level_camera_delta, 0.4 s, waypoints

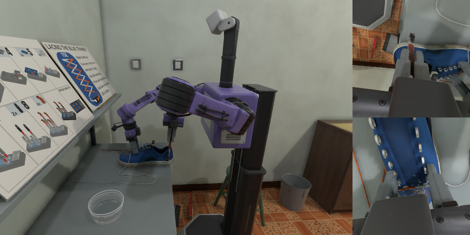R -210 484 912, 17 98 1, 9 0 -100, 48. L -18 385 833, -11 99 0, -99 -11 -10, 9. Base. Camera 567, 1 31 95, 100 -2 0

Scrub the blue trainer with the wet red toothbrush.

R499505501500500499489 L531518539497547498491 B500500500
